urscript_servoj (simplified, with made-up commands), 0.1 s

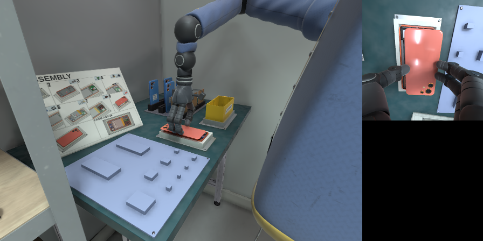R joints 110 30 -114 132 -67 4 86, 543 -80 52, 0 3 -100, -24 97 3, 59, tips 0 -41 168, 15 41 171, -15 41 171. Torso joints 695. Camera 96 413 366, 62 -67 -39, -73 -68 1
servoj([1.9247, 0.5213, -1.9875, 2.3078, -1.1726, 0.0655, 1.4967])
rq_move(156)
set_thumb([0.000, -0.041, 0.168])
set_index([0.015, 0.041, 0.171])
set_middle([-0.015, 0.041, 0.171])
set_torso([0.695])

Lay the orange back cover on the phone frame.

servoj([1.9280, 0.5423, -2.0042, 2.3170, -1.1754, 0.0615, 1.4813])
rq_move(181)
set_thumb([0.000, -0.029, 0.165])
set_index([0.015, 0.031, 0.169])
set_middle([-0.015, 0.032, 0.169])
set_torso([0.694])
